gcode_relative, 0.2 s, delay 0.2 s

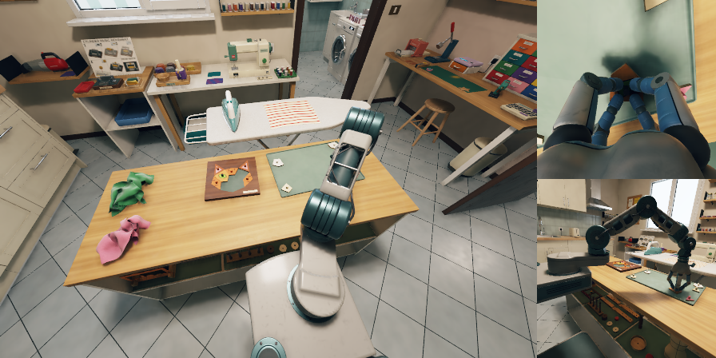R 570 -363 33, 0 -1 -100, -92 -39 0, 22, tips 0 -21 157, 20 0 157, 0 21 157, -21 0 157. Base. Camera 14 147 751, 61 -13 -78, -21 -98 0

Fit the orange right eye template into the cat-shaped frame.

G91 G1 X0.0 Y0.0 Z0.0 A0.0 B0.0 C0.0 S8.6
M100 (thumb) 0.0 3.4 0.1
M100 (index) -2.4 0.0 0.1
M100 (middle) 0.0 -2.9 0.1
M100 (ring) 2.3 0.0 0.1
